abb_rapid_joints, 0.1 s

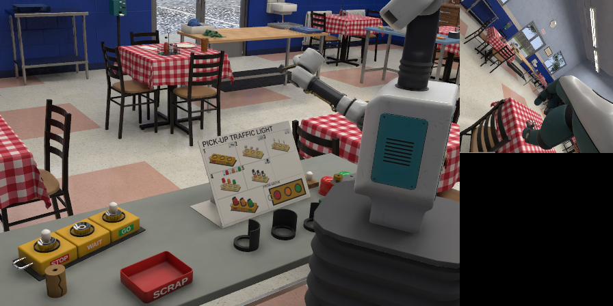R joints 27 57 81 -5 -69 40, 462 -736 417, 9 -60 -80, 54 -64 54, 28, tips 15 17 125, 15 76 126, 6 44 74, -9 40 66, -21 39 59. Torso joints 450. Base. Camera -109 1124 854, 39 -85 -37, -90 -43 4
MoveAbsJ [27.0,57.5,80.9,-5.0,-68.6,40.5], vmax, fine, tool0;
g_MoveTo 27.7;
Set_thumb [14.6,17.4,124.8];
Set_index [14.9,76.5,125.8];
Set_middle [6.4,43.7,74.1];
Set_ring [-9.5,40.4,65.7];
Set_little [-21.5,38.8,59.5];
Set_torso [450.0];
Set_base [0.0,0.0,0.0];

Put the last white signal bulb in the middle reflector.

MoveAbsJ [21.6,58.5,78.8,2.5,-65.3,40.7], vmax, fine, tool0;
g_MoveTo 28.0;
Set_thumb [14.7,17.4,124.8];
Set_index [14.9,76.6,125.8];
Set_middle [6.4,43.7,74.2];
Set_ring [-9.6,40.3,65.4];
Set_little [-21.2,39.5,58.7];
Set_base [-0.1,-0.1,0.0];
